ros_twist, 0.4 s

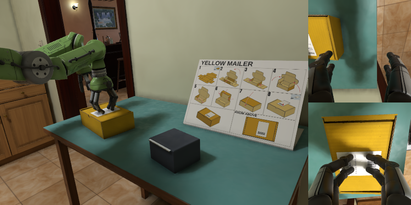R 583 -12 90, 3 0 -100, -99 12 -3, 29, tips 19 -22 146, 18 23 146, -18 23 146, -18 -22 146. L 639 202 137, 10 -8 -99, 13 99 -7, 126, tips 18 74 147, 18 -74 146, -18 -74 146, -18 74 147. Base. Camera 84 -831 388, 67 68 -29, 69 -72 -8

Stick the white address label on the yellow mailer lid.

right_twist: {linear: {x: 0.008, y: 0.048, z: 0.014}, angular: {x: 0.00, y: 0.01, z: 0.00}}
right_gripper: {position: 0.025}
right_thumb: {thumb_x: 0.000, thumb_y: 0.000, thumb_z: 0.000}
right_index: {index_x: 0.000, index_y: 0.003, index_z: 0.001}
right_middle: {middle_x: 0.000, middle_y: 0.003, middle_z: 0.001}
right_ring: {ring_x: 0.000, ring_y: -0.004, ring_z: 0.000}
left_twist: {linear: {x: 0.002, y: 0.000, z: -0.001}, angular: {x: 0.00, y: 0.01, z: 0.00}}
left_gripper: {position: 0.126}
left_thumb: {thumb_x: 0.000, thumb_y: 0.000, thumb_z: 0.000}
left_index: {index_x: 0.000, index_y: 0.000, index_z: 0.000}
left_middle: {middle_x: 0.000, middle_y: 0.000, middle_z: 0.000}
left_ring: {ring_x: 0.000, ring_y: 0.000, ring_z: 0.000}
cmd_vel: {linear: {x: 0.001, y: 0.000}, angular: {z: 0.001}}
